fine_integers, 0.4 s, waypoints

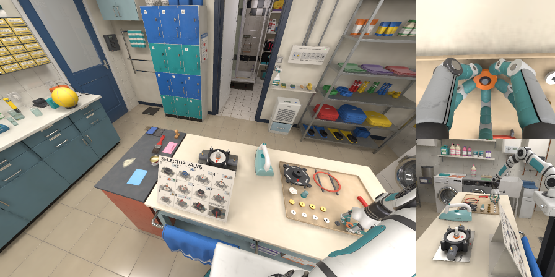R 471 -444 20, 0 0 -100, 82 58 0, 31, tips 0 -23 146, 22 -7 146, 13 18 146, -14 20 146, -23 -7 146. Base. Head 15 41. Camera 23 206 861, 72 20 -66, 26 -97 0
47116,-44374,2005,-14460,-27846,-13,3115,0,-2317,14606,2172,-746,14634,1329,1844,14601,-1429,2030,14644,-2257,-696,14629,0,0,0,2633,7222

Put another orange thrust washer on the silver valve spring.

47437,-43378,7918,-14461,-27848,-7,1669,0,-1349,14155,730,-158,13873,531,735,13904,-463,653,13857,-764,-259,13913,0,-14,0,2633,7222
